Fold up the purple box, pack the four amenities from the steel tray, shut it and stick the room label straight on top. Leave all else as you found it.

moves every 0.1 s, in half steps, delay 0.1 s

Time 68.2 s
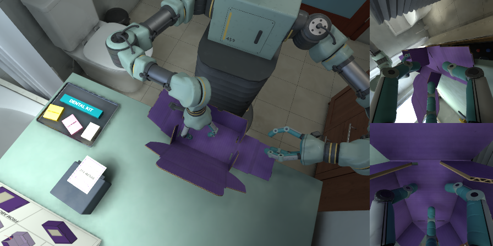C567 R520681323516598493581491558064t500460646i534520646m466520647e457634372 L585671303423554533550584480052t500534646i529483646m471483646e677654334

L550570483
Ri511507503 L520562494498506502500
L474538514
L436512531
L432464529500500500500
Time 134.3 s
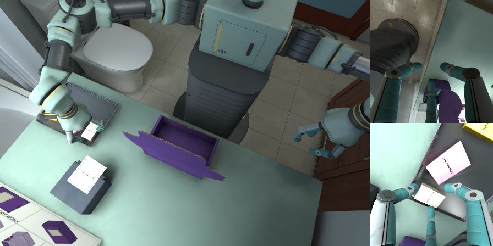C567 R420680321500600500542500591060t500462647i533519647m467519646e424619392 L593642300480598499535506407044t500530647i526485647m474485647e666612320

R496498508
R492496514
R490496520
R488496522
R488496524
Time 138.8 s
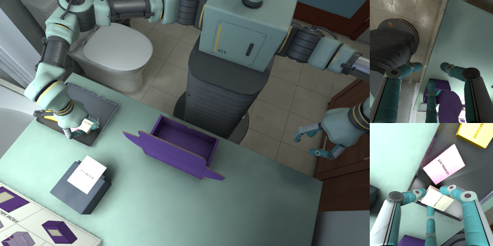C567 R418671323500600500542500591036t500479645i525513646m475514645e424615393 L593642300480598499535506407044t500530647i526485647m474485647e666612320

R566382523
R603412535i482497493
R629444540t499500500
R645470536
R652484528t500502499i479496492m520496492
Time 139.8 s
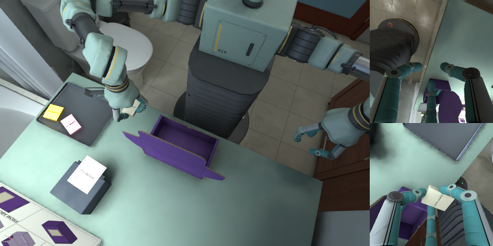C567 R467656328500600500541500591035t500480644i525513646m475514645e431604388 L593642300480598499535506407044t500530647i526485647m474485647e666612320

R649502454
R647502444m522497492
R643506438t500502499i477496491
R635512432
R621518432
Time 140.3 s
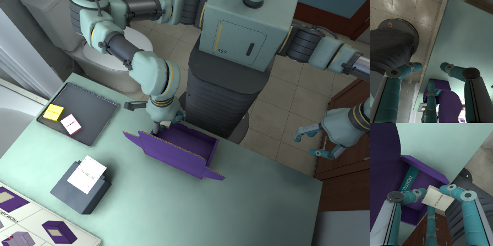C567 R497658316500600500541500591035t500480644i525513646m475514645e446602368 L593642300480598499535506407044t500530647i526485647m474485647e666612320

R587516451
hold
hold
hold
hold
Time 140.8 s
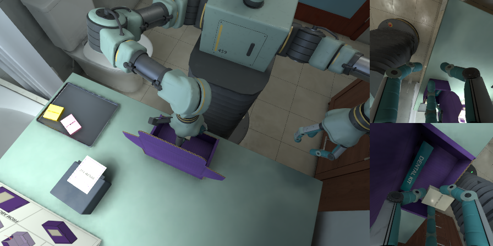C567 R506660311500600500541500591035t500480644i525513646m475514645e454604359 L593642300480598499535506407044t500530647i526485647m474485647e666612320

R500498502
R500504500
R500534496
R498568494t500501500i476497490
R498598494
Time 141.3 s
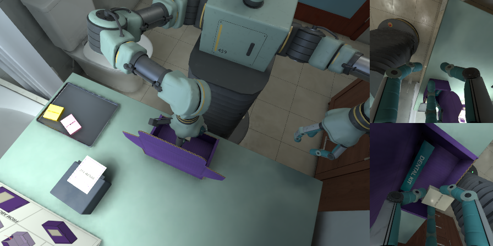C567 R506664310500600500541500591036t500480645i525513646m475514645e454606358 L593642300480598499535506407044t500530647i526485647m474485647e666612320

R498606496i476496490
R498590500t500502499
R498564502t500508496i482490492m518490493
R498538502
R498522502i482492492m517491493
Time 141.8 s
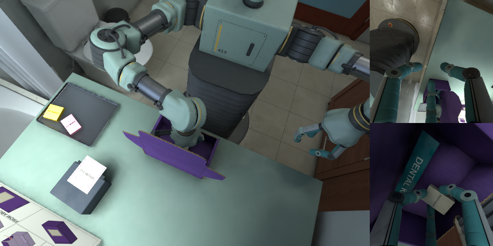C567 R506680309500600500541500591031t500484643i524509645m474511645e453616356 L593642300480598499535506407044t500530647i526485647m474485647e666612320

Rt500499500i488497496m512497496
Rt500488503i498503500m503502500
Rt500481504i506507501m496506501
Rt500479505i507508501m495507501
Ri506508501m495507501
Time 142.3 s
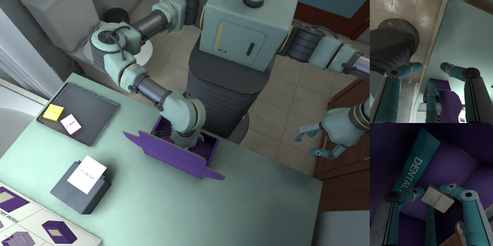C567 R505682309500600500541500591049t500467646i529515646m471516646e452618355 L593642300480598499535506407044t500530647i526485647m474485647e666612320

Rt500496500i503504500m497503500
Ri501501500
R500494504t500501500i500499500m500499500
R500484502
R500466502
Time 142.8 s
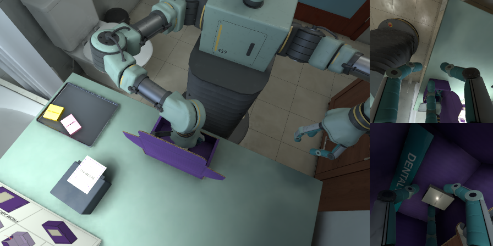C567 R506681309500600500541500591057t500464647i532518646m469518647e452617356 L593642300480598499535506407044t500530647i526485647m474485647e666612320

R502436506
R504408512
R504388516
R498384522t500496500i503502500m497502500
R463410537t500495500i504502500m496503500
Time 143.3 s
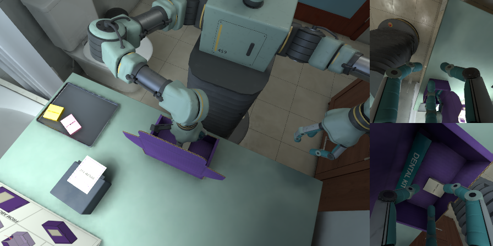C567 R506663311500600500541500591059t500462647i533519646m467519647e454607358 L593642300480598499535506407044t500530647i526485647m474485647e666612320

R419442553500498500500
R383468568500484500500
R363480572500468500500i501501500
R357486570500454500500
R355488562500446500500
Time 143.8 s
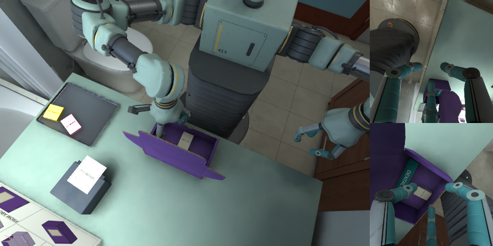C567 R484657323501600499526500597066t500459647i535520646m465521647e440603375 L593642300480598499535506407044t500530647i526485647m474485647e666612320

R353492548502442502500
R348496534502440502500
R344500516500440502500
R342504504500440500500
R342504496500440500500
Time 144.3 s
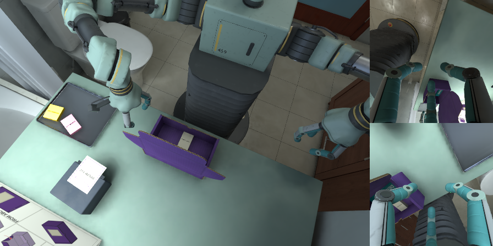C567 R457657327500600500491500600066t500459647i535520646m465521647e429603392 L593642300480598499535506407044t500530647i526485647m474485647e666612320

R342506494500440502500
R342506492500440502500
R344506492500438502500
R344512492500438502500
R348522494498440502500
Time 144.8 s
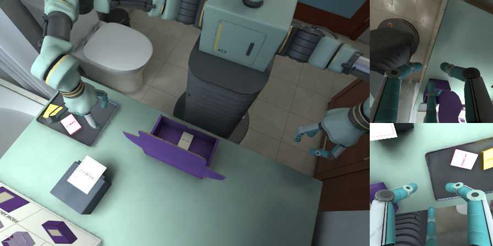C567 R424659325501600501449500586066t500459647i535520646m465521647e427605396 L593642300480598499535506407044t500530647i526485647m474485647e666612320

R362550500498452502500
R382570508498466502500
R420564509500480502500
R456540509
hold
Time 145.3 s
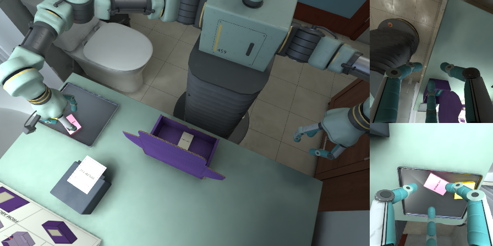C567 R406669326501600500434500575066t500459647i535520646m465521647e425611394 L592642300480598499535506407044t500530647i526485647m474485647e666612320

hold
hold
hold
R498528502 L456504503500508498500t500503500i503498500m497498500
R494556502 L412510501498516496500t500509500i508496500m493496500
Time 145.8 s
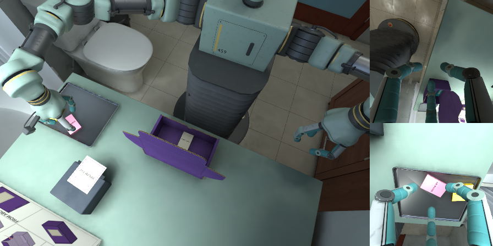C567 R405670326500600500433500574066t500459647i535520646m465521647e425612394 L592642300480598499535506406045t500530647i526485647m474485647e665612320

R494570502 L372516502498528492500
R494562500 L354518500496536492500
R498540502 L350520502496542490500
R502522502t500504500i497498500m504498500 L352520504496546490500
R504508504498498500500t500505500i496498500m504497500 L356520506496546490500
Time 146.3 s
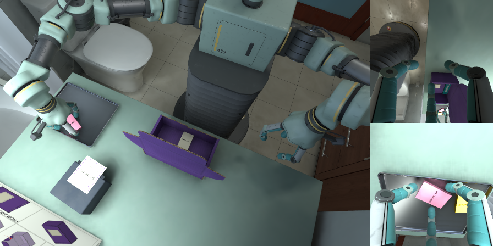C567 R404682326500600500433500574062t500461647i534520646m466520647e424618394 L563646300488599502510503401061t500539647i533481647m467481647e641606307

Rt500505500i496498500m504497500 L356522508496546490500
Rt500505500i496498500m504497500 L356524512496544490500
R502498502500500500500t500505500i496497500m505497500 L356526518496544490500
Rt500505500i496497500 L356528526496544490500
Rt500505500i496497500m502499500 L358530532494544492500
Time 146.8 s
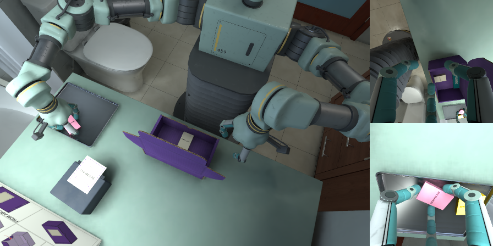C567 R404682326500600500433500574051t500468647i530517647m471517647e423618394 L538650302495600502483501402061t500539647i534481647m467481647e610603301

Rt500505498i493497498m507496498 L361534538496542492500
Rt500510496i486493495m515491494 L365540540496538492500
Rt500514495i480490492m522488491 L373552538498528494500
Rt500511496m521490492 L386570534498516498500
Ri481493493m521491492 L422596521
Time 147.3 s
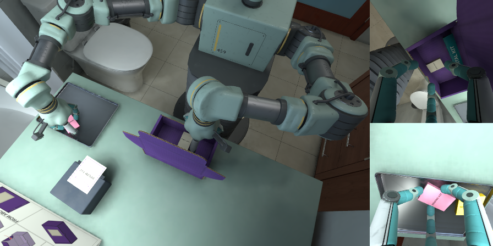C567 R404682326500600500433500574041t500474645i527513646m473512646e423618394 L509661309501600501460501408061t500539647i534481647m467481647e582604304

Rm521494492 L458614511
Ri480494492m521495492 L486610502
L500594500
Rm521495492 L502566502
Ri479495492 L502542502
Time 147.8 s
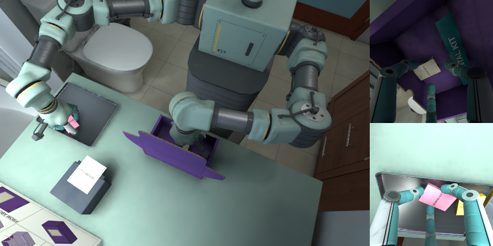C567 R404682326500600500433500574041t500475645i528514646m473513646e423618394 L506679310501600500460501408061t500539647i534481647m467481647e576617302

L502520502
Rt500507497m521496492
Rm521497492
Rt500506498
Ri479495492m522496492
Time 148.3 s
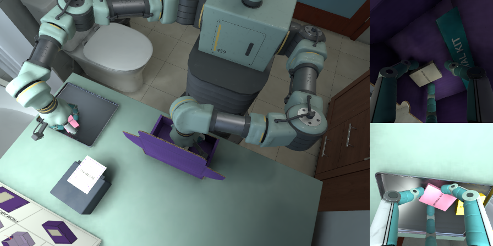C567 R404682326500600500433500574041t500475644i527515646m473514646e423618394 L506682310500600500460500408061t500539647i534481647m467481647e576619302

hold
Rm522496492
Rt500505498i479495492
R504496502m522497492
R506496502
Rt500504499i479496492
hold
Ri478496492
hold
Rt500503499m522497492
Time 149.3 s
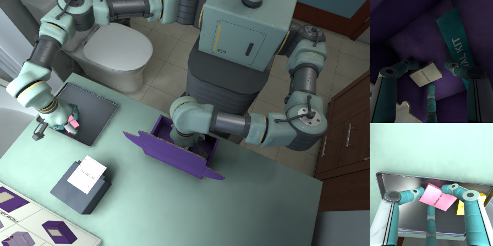C567 R404682326500600500433500574042t500475645i528515646m473515646e423618394 L506682310500600500460500408061t500539647i534481647m467481647e576619302

Ri478496492
Lt500494500i495503500m504503500
Rt500502499
Lt500494500i495503500m504503500
Rm523498492 Lt500495500i495503500m505502500
Ri477497492 Lt500497499i497501499m502501499
Lt500492498i491505497m509505498
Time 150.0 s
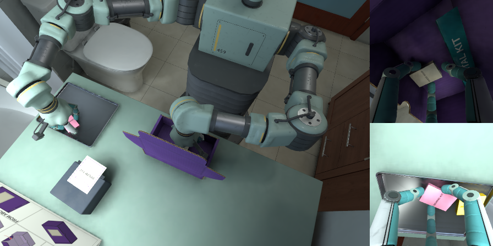C567 R404682326500600500433500574042t500475645i528515646m473515646e423618394 L506682310500600500460500408047t500531647i527484647m472484647e576619302

Rm522497492 Lt500497499i497502499m503501499
Lt500494498i491505497m509504497
Lt500503501i499499501m502499501
hold
hold
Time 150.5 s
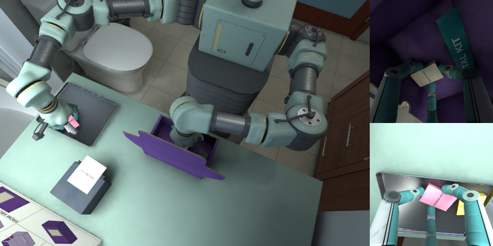C567 R404682326500600500433500574042t500475645i528516646m473515646e423618394 L506682310500600500460500408042t500527646i527486647m473486647e576619302

Rt500501500 L502496502i497499500
L502496500m503500499
L500496496i497499499
Rm523497491 L498496490
L496496488i496500499m503500499
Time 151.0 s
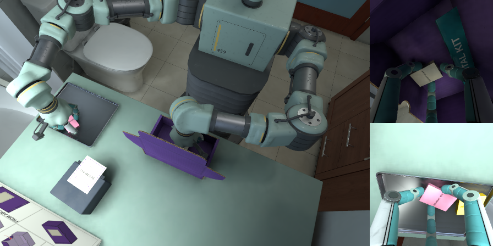C567 R404682326500600500433500574042t500475645i528516646m473515646e423618394 L505682309500600500460500408044t500529647i527485647m474485647e576619302

R502488500 L498498488i496500499m504500499
R502476502
R502446502 Lt500509500i504496499m496495499
R504410502 L502498500i505495499m494495499
R518386502500506500500 Li506496499m494495499
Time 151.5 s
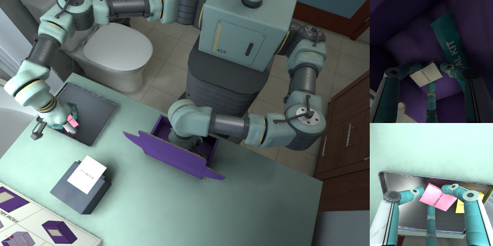C567 R404676326500600500433500574042t500475645i528516646m473515646e424615394 L505682308500600500460501408053t500535647i529482646m471482646e575619302

R546380503500514500500 Li504499500m496498500
R580400505500526500500 L502488502t500502500m498500500
R610432506500536500500 L502470502
R630460508502544500500 L504444504
R640480510502548500500 L504422508
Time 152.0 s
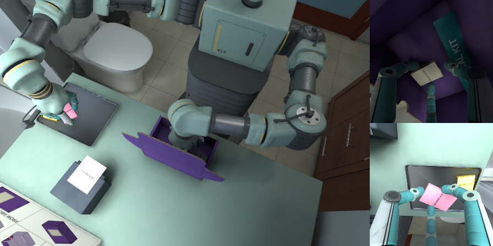C567 R416660326500600500444500583042t500475645i528516646m473515646e426605397 L505680308500600500460500408061t500539647i533481646m467481646e575617303

R646486510500550500500 L506408514t500499500
R648490510500550500500 L508400518
R648490508500550500500 L528400512t500495500i496503500m503502500
R648492508500550498500 L560402501t500495500
R648492508500550498500 L596414487500492502500t500495500m503502500
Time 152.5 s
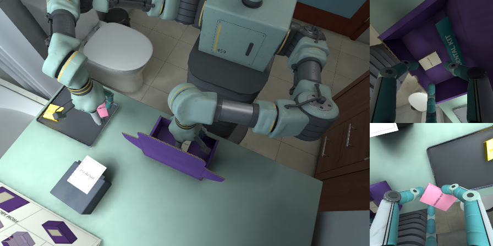C567 R446657328499600500476500597042t500475645i528516646m473515646e428604395 L508661310500600500460500408054t500535647i530482646m469482646e578605305

R648492504500550498500 L622426478502482506500t500495500i496502500m503502500
R648494498500548500500 L638442472502468508500t500497500i497502500m503502500
R646496486500550500500 L644456470504458512500m503502500
R642498472500550498500 L648466468504450512500t500498500i497502500
R637500458500550498500t500501500 L648470466506448514500t500493498i492505497m507504498
